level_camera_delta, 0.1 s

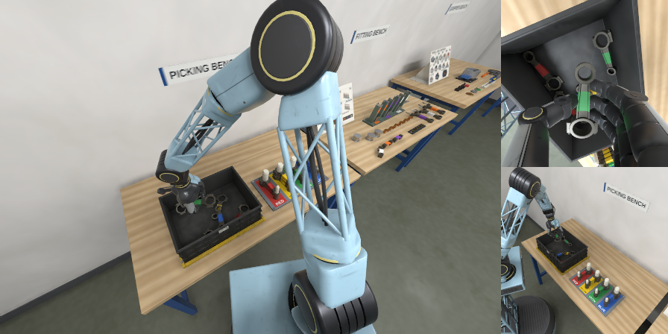R -237 694 436, 2 99 16, -13 -16 98, 16, tips 0 -22 175, 30 16 177, 0 18 178, -30 20 178. Base. Camera 1669, 0 73 68, 100 0 0

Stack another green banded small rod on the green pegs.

R511498506500496499485t500523490i500488495m500486495r500486495 B500500500
